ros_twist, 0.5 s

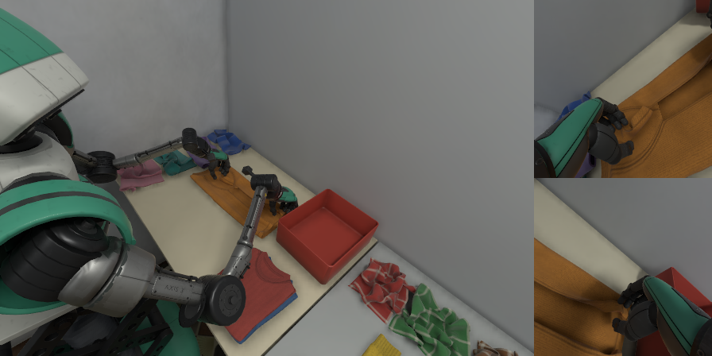R 611 -145 32, 0 0 -100, 100 2 0, 26, tips 15 26 124, 21 67 126, 4 68 125, -12 68 122, -28 70 109. L 549 143 39, -1 0 -100, -100 -2 1, 29, tips 15 -25 124, 21 -69 125, 4 -69 125, -13 -69 122, -27 -71 110. Base. Camera 110 -562 707, 55 54 -63, 74 -67 8

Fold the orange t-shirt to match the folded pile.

right_twist: {linear: {x: 0.029, y: -0.003, z: 0.041}, angular: {x: -0.02, y: 0.21, z: 0.00}}
right_gripper: {position: 0.027}
right_thumb: {thumb_x: 0.000, thumb_y: 0.004, thumb_z: 0.000}
right_index: {index_x: 0.000, index_y: 0.000, index_z: 0.000}
right_middle: {middle_x: 0.000, middle_y: 0.000, middle_z: 0.000}
right_ring: {ring_x: 0.000, ring_y: -0.002, ring_z: 0.000}
right_little: {little_x: 0.000, little_y: 0.000, little_z: 0.000}
left_twist: {linear: {x: 0.038, y: -0.007, z: 0.031}, angular: {x: 0.00, y: 0.20, z: 0.02}}
left_gripper: {position: 0.024}
left_thumb: {thumb_x: 0.000, thumb_y: -0.005, thumb_z: 0.001}
left_index: {index_x: 0.000, index_y: 0.003, index_z: 0.001}
left_middle: {middle_x: 0.000, middle_y: 0.002, middle_z: 0.000}
left_ring: {ring_x: 0.000, ring_y: 0.006, ring_z: 0.000}
left_little: {little_x: 0.000, little_y: 0.003, little_z: 0.000}
cmd_vel: {linear: {x: 0.000, y: 0.000}, angular: {z: 0.000}}
